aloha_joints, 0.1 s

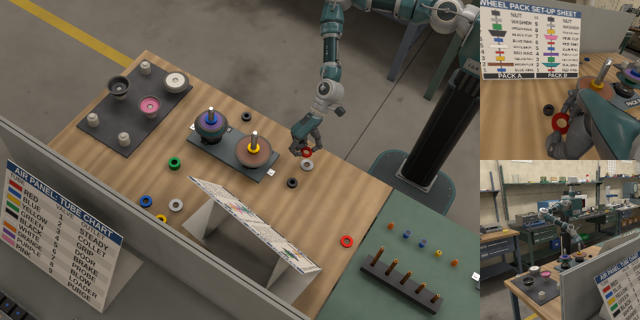R joints 52 80 -82 109 23 -33 113, 525 -336 934, 29 40 -87, 82 -57 2, 21, tips 17 21 107, 17 71 108, 6 44 65, -9 41 58, -21 41 53. Torso joints 788. Base. Camera 1498 -11 2506, -45 -27 -85, -56 83 4
[0.903, 1.400, -1.438, 1.904, 0.403, -0.577, 1.966, 0.22, 0.017, 0.021, 0.107, 0.017, 0.071, 0.108, 0.006, 0.044, 0.065, -0.009, 0.041, 0.058, -0.021, 0.041, 0.053, 0.788, 0.000, 0.000, 0.000]

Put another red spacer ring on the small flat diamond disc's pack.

[0.939, 1.435, -1.403, 1.840, 0.523, -0.608, 1.928, 0.06, 0.017, 0.025, 0.106, 0.018, 0.066, 0.107, 0.006, 0.044, 0.066, -0.010, 0.041, 0.058, -0.021, 0.040, 0.053, 0.788, 0.000, 0.000, 0.000]
